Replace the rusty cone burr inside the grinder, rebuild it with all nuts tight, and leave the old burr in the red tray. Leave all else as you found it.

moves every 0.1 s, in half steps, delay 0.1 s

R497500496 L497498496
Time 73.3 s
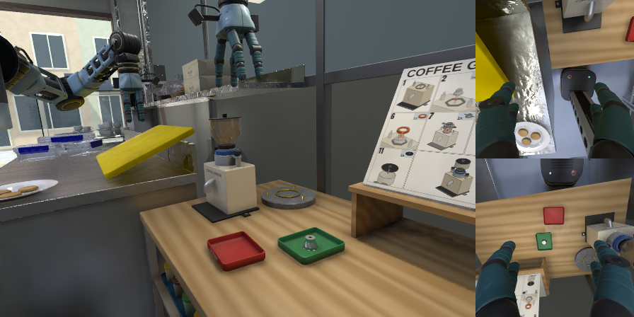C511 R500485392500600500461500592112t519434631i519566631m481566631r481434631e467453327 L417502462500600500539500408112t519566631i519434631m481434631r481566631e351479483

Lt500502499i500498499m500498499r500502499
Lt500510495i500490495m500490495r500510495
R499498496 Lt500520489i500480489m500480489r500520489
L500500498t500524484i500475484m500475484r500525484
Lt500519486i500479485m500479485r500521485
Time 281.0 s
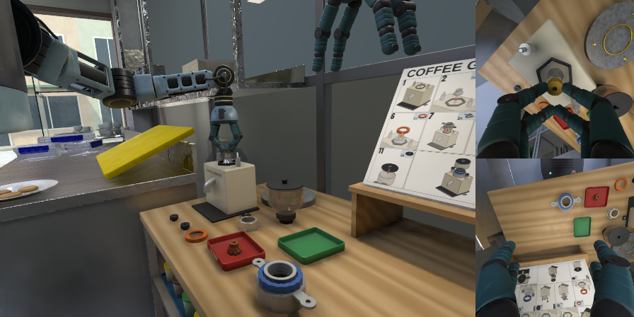C511 R543484347500600500463500593112t519434631i519566631m481566631r481434631e508453283 L487531459497600492593500464017t518517630i519483631m481494627r481506627e416481440

L486498514500644500500
L490498516500644500500
L495498517500644500500
L499496516500646500500
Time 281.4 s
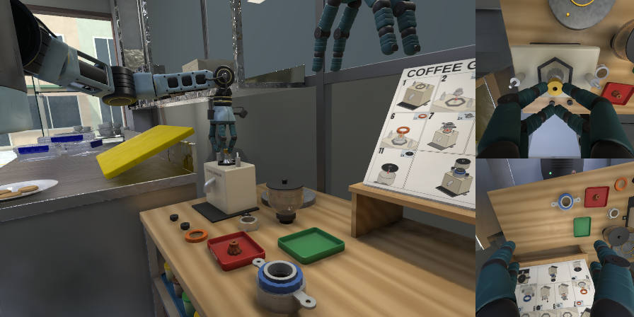C511 R543485347500600500463500593112t519434631i519566631m481566631r481434631e508453283 L484531461492600497532500405017t518517630i519483631m481494627r481506627e416479440

L503496518500646500500
L505498515500638500500
L506498509500596500500
L503496504500550498500
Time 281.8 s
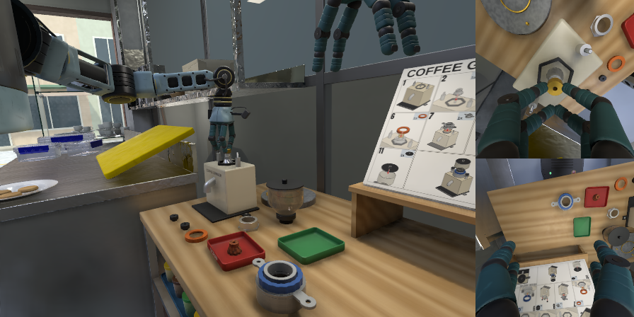C511 R543485347500600500463500593112t519434631i519566631m481566631r481434631e508453283 L485531465492600504449500414017t518517630i519483631m481494627r481506627e415478441

hold
hold
hold
L497496494502476500500t500491498i500516494m500505498r500495498
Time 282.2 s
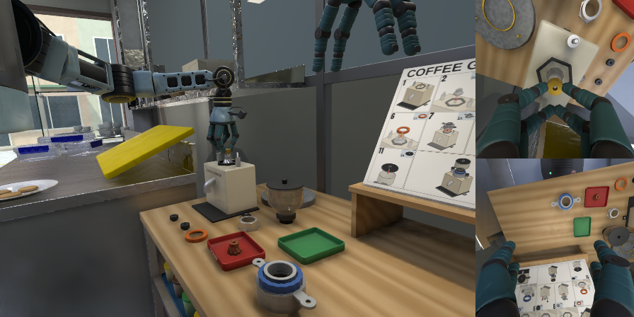C511 R543485347500600500463500593112t519434631i519566631m481566631r481434631e508453283 L485531466493600505438500421017t518517630i519483631m481494627r481506627e415478441

L492496491500448500500t500497499i500505498m500502499r500498499
L491496485500412500500t500501500i500499500m500499500r500501500
L493496481500384500500t500503499i500497500m500497500r500503500
L496498478500368500500t500504500i500496500m500495500r500505500
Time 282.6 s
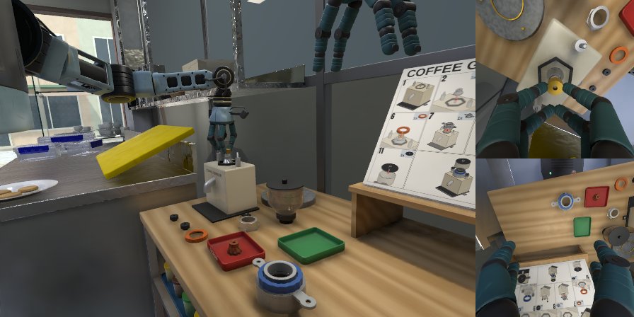C511 R544485347500600500463500593112t519434631i519566631m481566631r481434631e508453283 L484531464492600503469500405021t518519631i519482631m481493627r481507627e415479441

L498498476500362500500m500496500r500504500
L502500477500360500500i500498500
L507498479500360500500t501500500i500498500m500493502r500507502
L513498482500360500500m500491503r500509503
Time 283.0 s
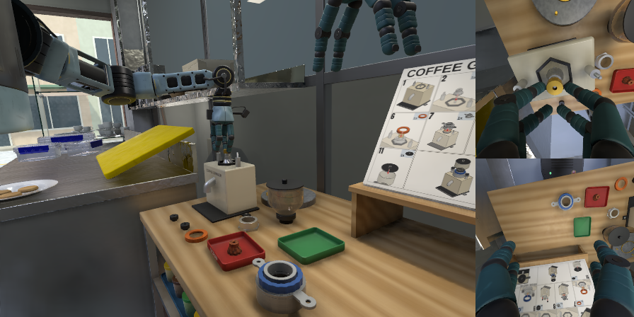C511 R543485347500600500463500593112t519434631i519566631m481566631r481434631e508453283 L485531461493600496550500413027t518522631i519479631m481489627r481511627e415480441

L516498485500360500500t500501500m500491503r500509503
L516498489500360500500m500493503r500507503
L517498493500360500500m500495502
L518498497500360500500r500503501
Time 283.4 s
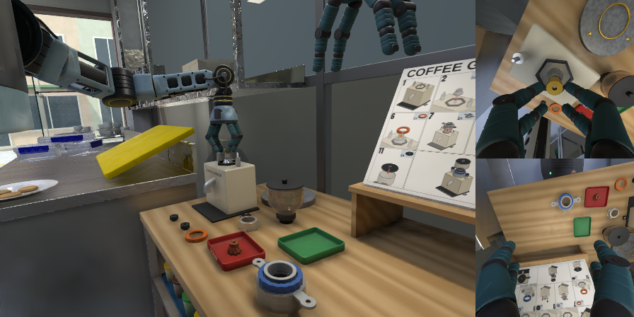C511 R543485347500600500463500593112t519434631i519566631m481566631r481434631e508453283 L488531458499600492600500491029t518523631i519477631m481479631r481521631e415481440

L518498501500360500500
L519498505500360500500
L515498508500360500500
L512498512500360500500
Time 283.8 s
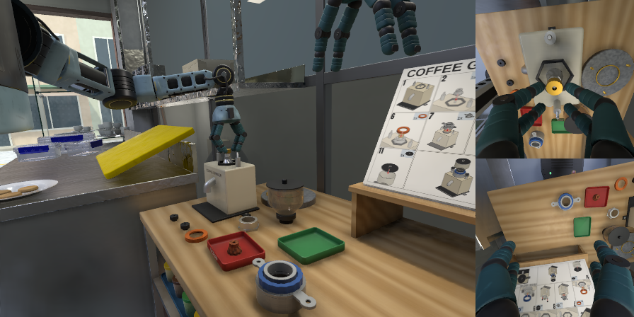C511 R543485347500600500463500593112t519434631i519566631m481566631r481434631e508453283 L492531460505600494572500569029t518523631i519477631m481478631r481523631e415482440

L509498515502360500500
L505498515502360500500
L501498516502360500500
L495498517500360500500
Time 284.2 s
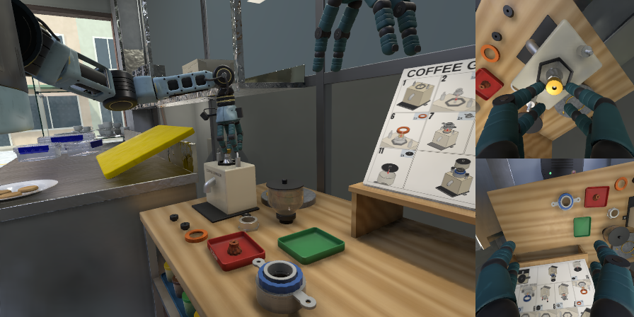C511 R543485347500600500463500593112t519434631i519566631m481566631r481434631e508453283 L493531463508600501496500600029t518523631i519477631m481478631r481523631e415483440

L491498518500360500500
L486498516500360500500
L486498512500368500500
L489498506502408498500
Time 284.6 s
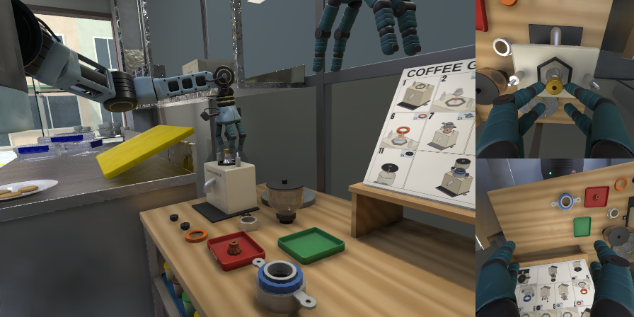C511 R543485347500600500463500593112t519434631i519566631m481566631r481434631e508453283 L491531466505600506423500563029t518523631i519477631m481478631r481523631e416484439

L494498501502452500500
hold
L497498496500498500500
hold
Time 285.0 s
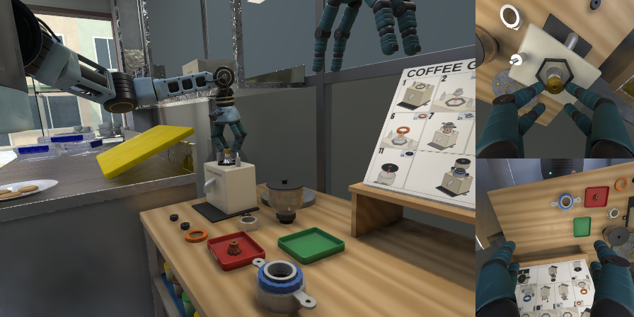C511 R543485347500600500463500593112t519434631i519566631m481566631r481434631e508453283 L491531467503600508411500546029t518523631i519477631m481478631r481523631e416484439

hold
L500498498500502500500t500496501i500505500m500505500r500495500
L500498498500504500500
L501498496500510500500t500496500i500505500m500505500r500495500
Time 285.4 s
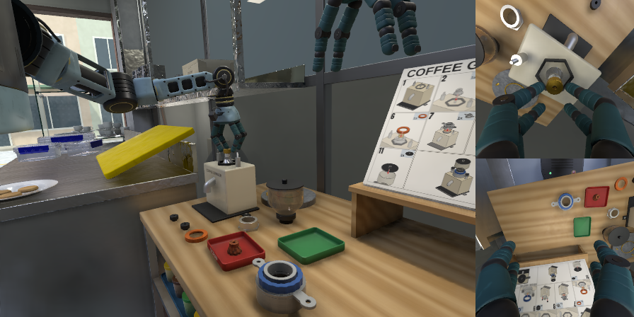C511 R543485347500600500463500593112t519434631i519566631m481566631r481434631e508453283 L491531467504600507412500547024t518521631i519480631m481480631r481520631e416484439

L501498496500516500500i500502500m500502500r500499500
L503498493500534500500t500495498i500508498m500507498r500493498
L505498491500554500500t500489496i500516494m500516494r500485494
L506498487500586500500t500484493i500524488m500523489r500477489
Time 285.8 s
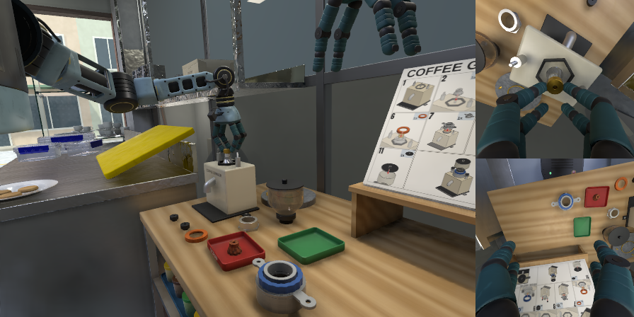C511 R543485347500600500463500593112t519434631i519566631m481566631r481434631e508453283 L492531467505600506422500562019t518518631i519483631m481487630r481513630e416484439

L507496483500614500500r500481491
L507496479500630500500t500484494i500524489m500512494
L502496477500636500500
L498496476500638500500
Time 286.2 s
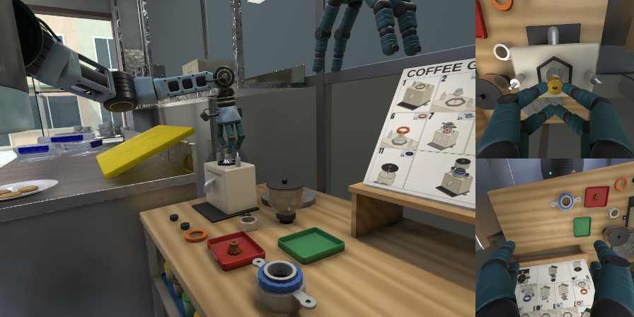C511 R544485347500600500463500593112t519434631i519566631m481566631r481434631e508453283 L493531464508600501483500599017t518517630i519483631m481495627r481506626e416483439

L494496477500638500500
L490496479500638500500
L487496480500638500500
L483496485500638500500
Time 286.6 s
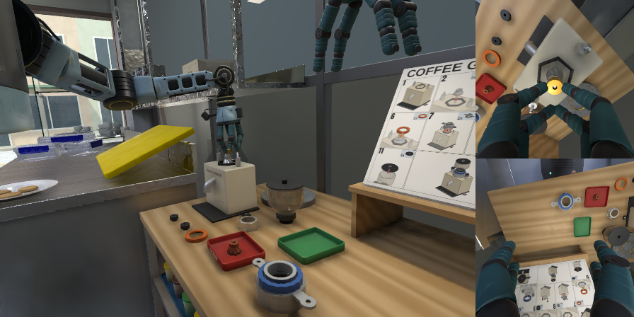C511 R544485347500600500463500593112t519434631i519566631m481566631r481434631e508453283 L492531460506600495562500578017t518517630i519483631m481495627r481506627e415482440

L480496487500638500500
L478496491500638500500
L477496496500638500500
L478496500500638500500
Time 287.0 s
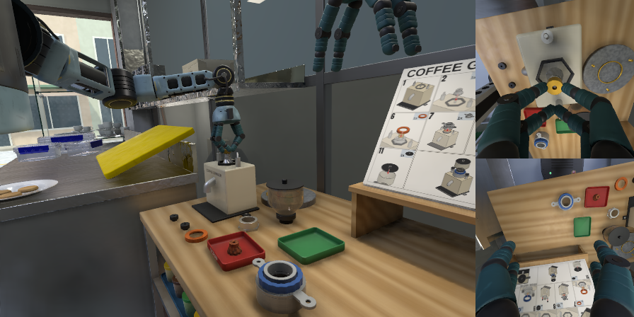C511 R544485347500600500463500593112t519434631i519566631m481566631r481434631e508453283 L489531458500600492600500506017t518516630i519483631m481495627r481506627e415481440

L478496504500638500500
L479496510500638500500
L482496513500638500500
L486496514500638500500
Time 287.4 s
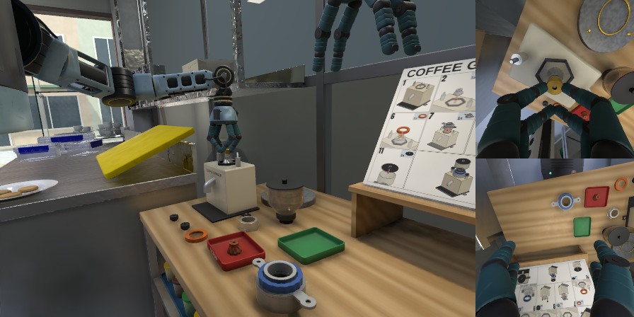C511 R543485347500600500463500593112t519434631i519566631m481566631r481434631e508453283 L486531459494600493578500438017t518517630i519483631m481495627r481506627e415480440

L489496518502638500500
L495496519502638500500
L499496518500638498500
L503496518500638500500
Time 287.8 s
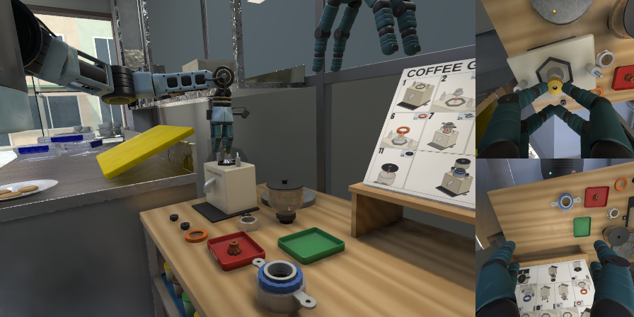C511 R543485347500600500463500593112t519434631i519566631m481566631r481434631e508453283 L484531463491600500506500400017t518517630i519483631m481495627r481506627e415479441

L507496517500632500500
L506496511502592500500
L503496504500548500500
hold
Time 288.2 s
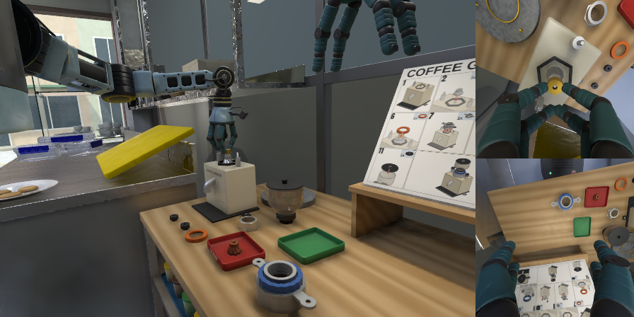C511 R543485347500600500463500593112t519434631i519566631m481566631r481434631e508453283 L485531466493600505439500421017t518517630i519483631m481495627r481506627e415478441

hold
hold
L497496494502476498500t500488496i500519492m500509496r500491496
L496496490502448498500t500496499i500507498m500503499r500497499
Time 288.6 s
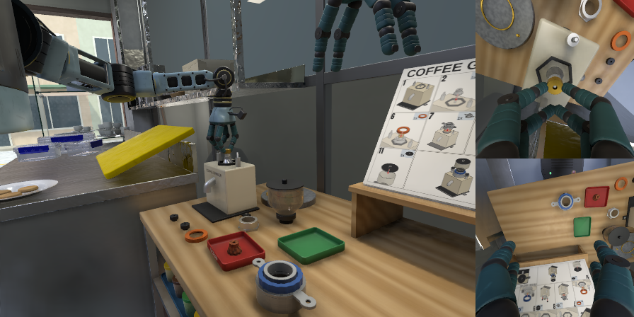C511 R543485347500600500463500593112t519434631i519566631m481566631r481434631e508453283 L485531466493600505438499421017t518517630i519483631m481495627r481506627e415478441

L493496485500412498500t500501500i500499500m500499500r500501500
L495498481500384500500t500503500i500497500m500497500r500503500
L498498476500368500500t500505500i500495500m500495500r500505500
L500498476500362500500t500505500i500494500m500489502r500510502
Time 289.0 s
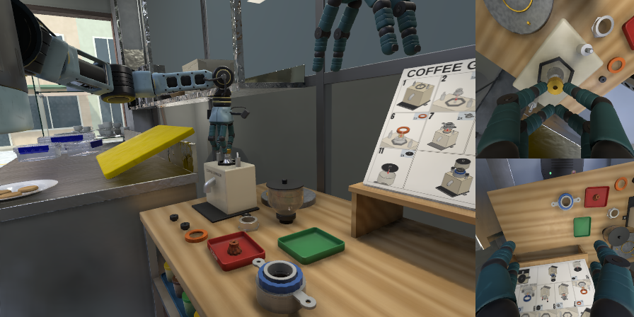C511 R543485347500600500463500593112t519434631i519566631m481566631r481434631e508453283 L484531463492600501488500401022t518520631i519481631m481492627r481508627e415479441

L502498477500360500500t500504500m500488503r500511503
L507498479500360500500t500501500i500498500m500489503r500510503
L511498482500360500500m500493502r500507502
L514498486500360500500m500495501r500505501
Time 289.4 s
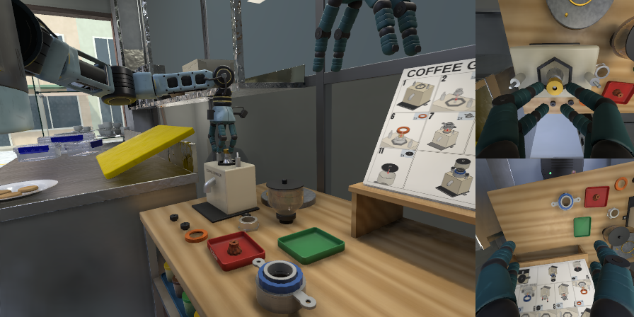C511 R543485347500600500463500593112t519434631i519566631m481566631r481434631e508453283 L486531459494600494574500433031t518524631i519476631m481480630r481520630e415480440

L516498489500358500500r500503501
L519498493500358500500
L520498497500360500500
L518498499500360500500
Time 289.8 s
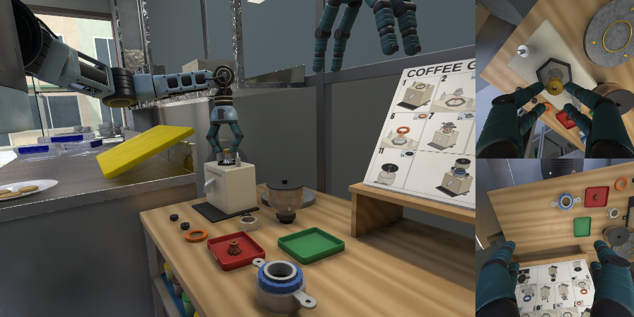C511 R543485347500600500463500593112t519434631i519566631m481566631r481434631e508453283 L489531459501600492599500512031t518524631i519476631m481477631r481523631e415481440

L517498503500360500500
L515498508502360500500
L512498512502360500500
L509498515500360500500
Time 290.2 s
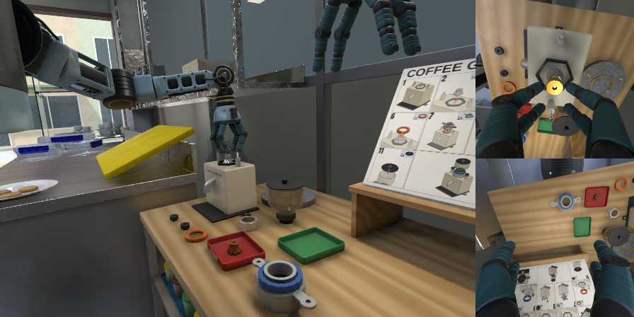C511 R543485347500600500463500593112t519434631i519566631m481566631r481434631e508453283 L492531460506600495565500576031t518524631i519476631m481477631r481523631e415482440

L503498518500360498500
L501498518500360500500
L497498519500360500500e505514493
L493498517500360500500
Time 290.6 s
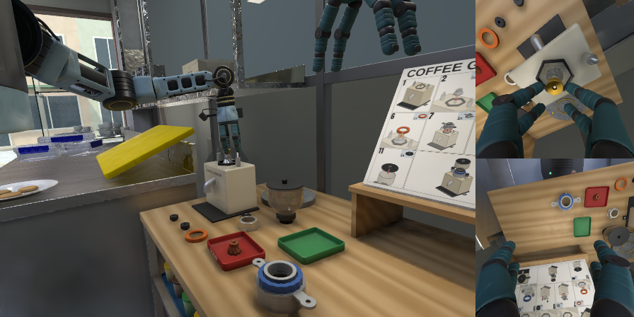C511 R543485347500600500463500593112t519434631i519566631m481566631r481434631e508453283 L493531464508600501485500599031t518524631i519476631m481477631r481523631e416483439

L486498514502360500500
L486498511502368500500
L489498506502408500500
L492498501500452500500
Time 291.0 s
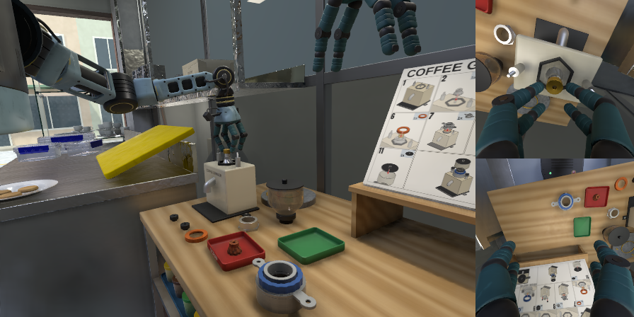C511 R543485347500600500463500593112t519434631i519566631m481566631r481434631e508453283 L491531467505600507418500557031t518524631i519476631m481477631r481523631e416485439

hold
hold
hold
L499498496500502500500t500495500i500505500m500504500r500495500
L499498496500506500500
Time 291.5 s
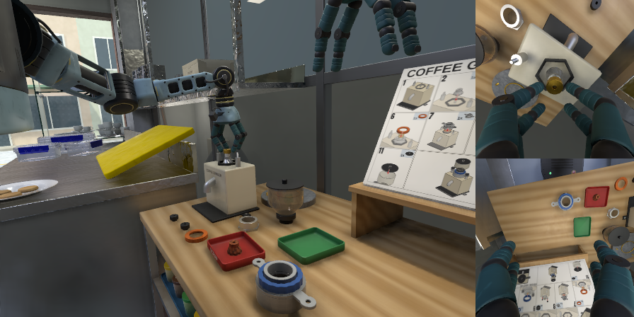C511 R543485347500600500463500593112t519434631i519566631m481566631r481434631e508453283 L491531467504600507411500546029t518523631i519477631m481478631r481522631e416485439

L501498496500510500500i500505500r500495500
L501498496500516500500t500495500i500505500m500504500r500496500
L503498495500534500500t500499500i500501500m500500501r500499500
L505498493500554500500t500494498i500510497m500508498r500491497
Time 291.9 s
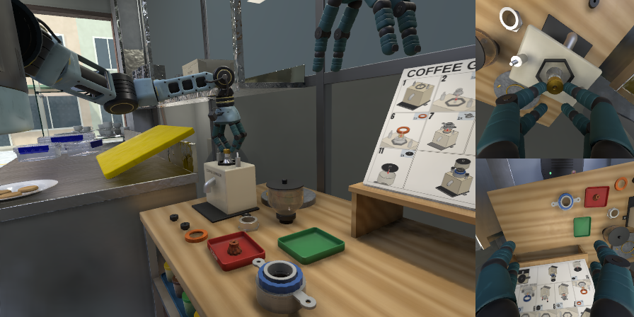C511 R543485347500600500463500593112t519434631i519566631m481566631r481434631e508453283 L491531467504600507415500552021t518519631i519481631m481482631r481517631e416485439

L508498489500586500500t500488495i500519492m500516493r500483493
L507498483500614500500t500484493i500525488m500522489r500478489
L507498479500630500500m500517492r500484492
L504498477500636498500t500484494i500525489m500512495r500489495
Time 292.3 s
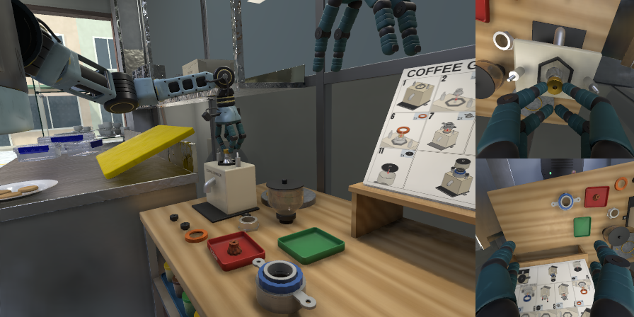C511 R544485347500600500463500593112t519434631i519566631m481566631r481434631e508453283 L493531465507600504454500589018t518517630i519483631m481493626r481505626e416484439

L498496476500638498500r500489495
L494496477500638500500
L490498479502638500500
L487498480502638500500
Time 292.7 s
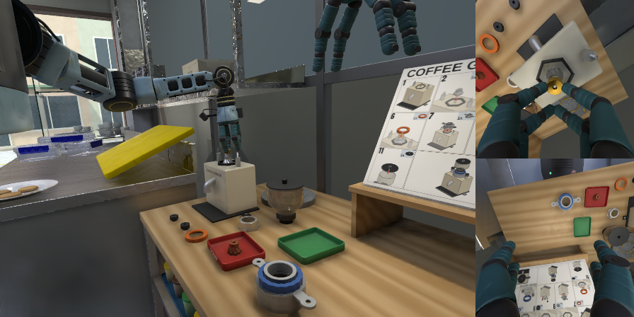C511 R544485347500600500463500593112t519434631i519566631m481566631r481434631e508453283 L493531461507600496544500590017t518517630i519483631m481494627r481505627e415483440

L483498483500638500500
L482498487500638500500
L480498491500638500500
L479498495500638500500
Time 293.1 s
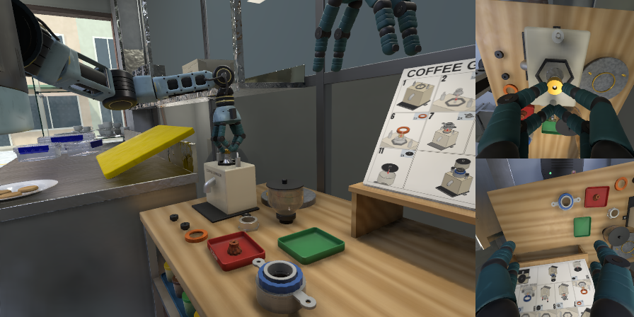C511 R543485347500600500463500593112t519434631i519566631m481566631r481434631e508453283 L490531458503600492593500537017t518517630i519483631m481494627r481505627e415482440

L478498500500638500500
L478498504500638500500
L481498507500638500500
L482498511500638500500
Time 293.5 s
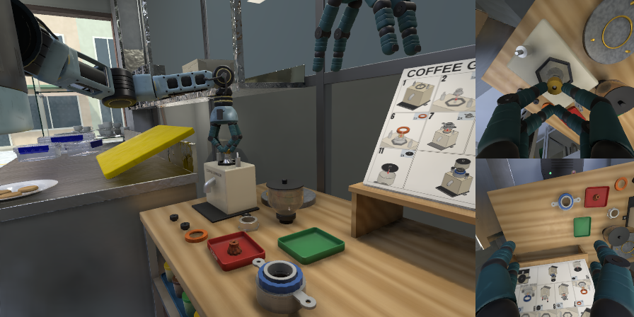C511 R543485347500600500463500593112t519434631i519566631m481566631r481434631e508453283 L486531459496600492590500456017t518517630i519483631m481494627r481505627e415481440

L486498514500638500500t500486495i500524489m500510495r500490495
L489498518500638500500
L493498519500638500500
L499498518500638500500
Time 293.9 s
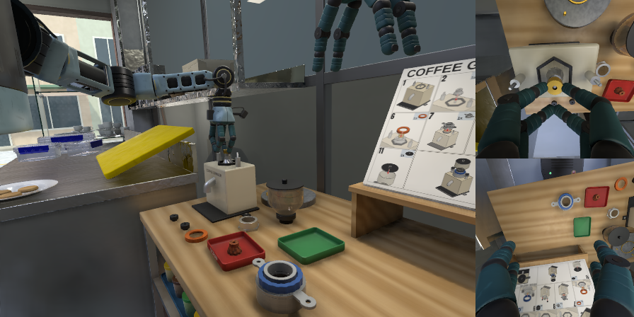C511 R543485347500600500463500593112t519434631i519566631m481566631r481434631e508453283 L484531462492600498517500401018t518517631i519483631m481494627r481505627e415479441

L503498518502638500500i500522490m500509496
L505498515500630500500r500491496
L506498509500592500500t501486495m500508496
L503498504500548500500i500521491r500492496
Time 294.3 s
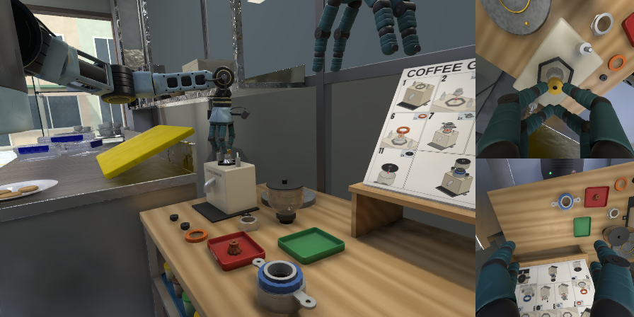C511 R543485347500600500463500593112t519434631i519566631m481566631r481434631e508453283 L484531465492600504449500414018t518517631i519483631m481493627r481505627e415478441

Lt500487495i500520491m500507496r500493496
hold
Lt500488496i500519492m500506497r500494497
L499498496500496500500t500491497i500515494m500505498r500495498
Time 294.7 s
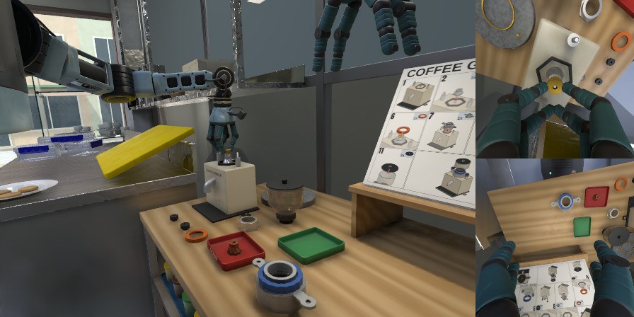C511 R543485347500600500463500593112t519434631i519566631m481566631r481434631e508453283 L485531466493600505438500421018t518517631i519483631m481493627r481505627e415478441

L497498494500476500500t500497499i500505498m500502499r500498499
L494498491500450500500t500501500i500499500m500499500r500501500
L493498485500414500500t500503500i500497500m500497500r500503500
L495498481500386500500t500505500i500495500m500495500r500505500
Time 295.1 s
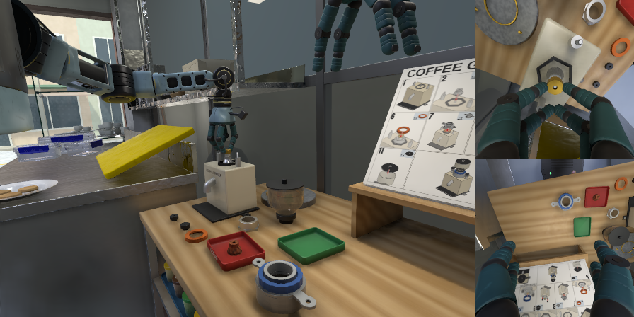C511 R543485347500600500463500593112t519434631i519566631m481566631r481434631e508453283 L484531465492600504454500411021t518519631i519482631m481492628r481506627e415479441

L496498478500368500500t500506500i500494500m500490502r500512502
L500498476500362500500t500503500i500496500m500489503r500513503
L504498477502360500500i500498500m500490503r500511503
L507498479502360500500t500499500m500493502r500507502
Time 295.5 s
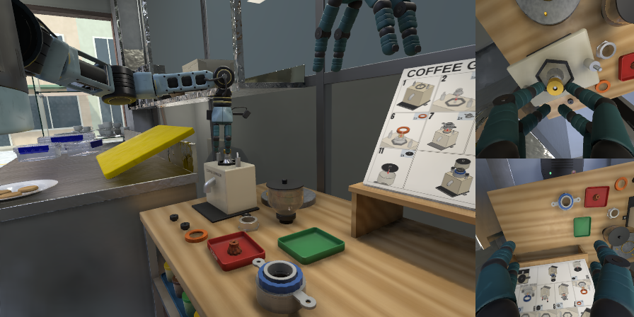C511 R543485347500600500463500593112t519434631i519566631m481566631r481434631e508453283 L484531461492600497530500405031t518524631i519477631m481483629r481517629e415480441

L511498482500360500500r500504501
L514498484500360500500
L516498489500360500500
L519498493500360500500r500501500
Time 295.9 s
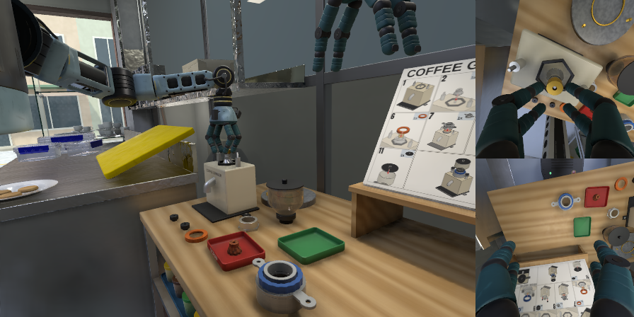C511 R543485347500600500463500593112t519434631i519566631m481566631r481434631e508453283 L487531459496600492592500460030t518523631i519477631m481478631r481522631e415481440

L520498497500360500500m500499500
L518498501500360500500
L517498505500360500500
L516498510500360500500
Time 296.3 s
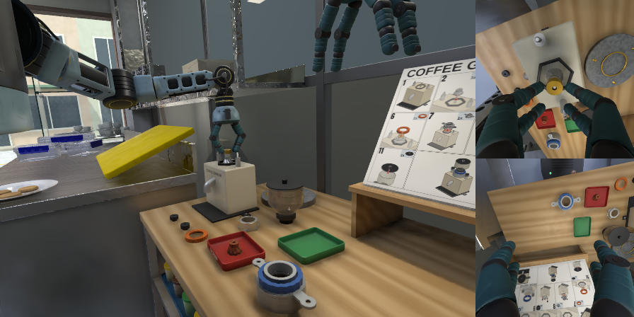C511 R543485347500600500463500593112t519434631i519566631m481566631r481434631e508453283 L491531459504600493586500552030t518523631i519477631m481477631r481523631e415482440

L512498512500360500500
L509498515502360500500
L505498515502360500500
L501498516502360500500
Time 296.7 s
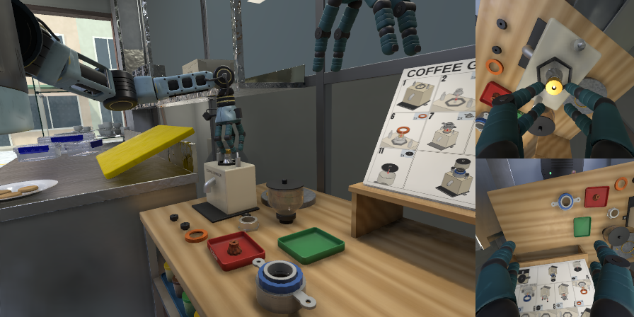C511 R543485347500600500463500593112t519434631i519566631m481566631r481434631e508453283 L493531462508600499517500598030t518523631i519477631m481477631r481523631e416483440

L495498517500360500500
L491498518500360500500
L486498516500360500500
L486498512502368500500
